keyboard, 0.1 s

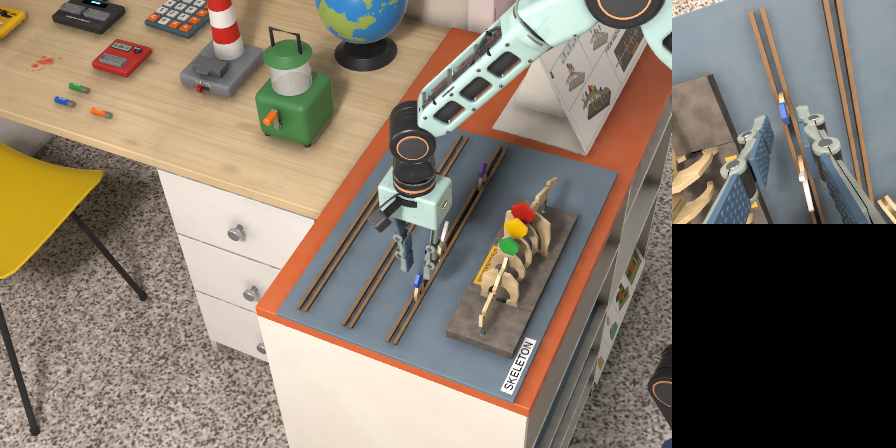R 27 1183 1012, 0 100 0, -88 0 47, 26. Base. Camera 1277, -7 73 68, 100 9 0

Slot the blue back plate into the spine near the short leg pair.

> d1 f9
